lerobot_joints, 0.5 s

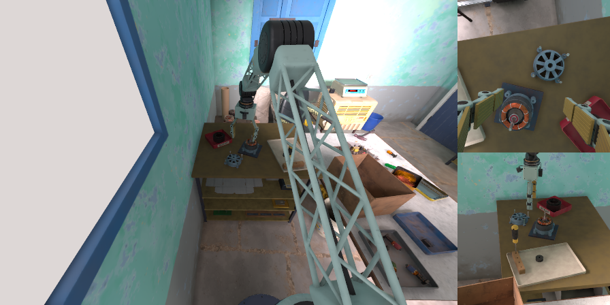R joints -7 55 72 0 52 24, 988 119 177, 2 0 -100, 29 96 1, 131. Torso joints 199. Base. Camera 64 211 837, 75 1 -66, 1 -100 0
{"j1.pos": -7.1, "j2.pos": 55.0, "j3.pos": 72.3, "j4.pos": -0.1, "j5.pos": 51.7, "j6.pos": 24.0, "grip.pos": 75, "t1.pos": 199.3, "forward.pos": 0.0, "left.pos": 0.0, "turn_left.pos": 0.0}

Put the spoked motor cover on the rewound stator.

{"j1.pos": -11.6, "j2.pos": 54.5, "j3.pos": 81.9, "j4.pos": 0.0, "j5.pos": 43.6, "j6.pos": 34.2, "grip.pos": 75, "t1.pos": 199.2, "forward.pos": 0.0, "left.pos": -0.1, "turn_left.pos": 0.0}
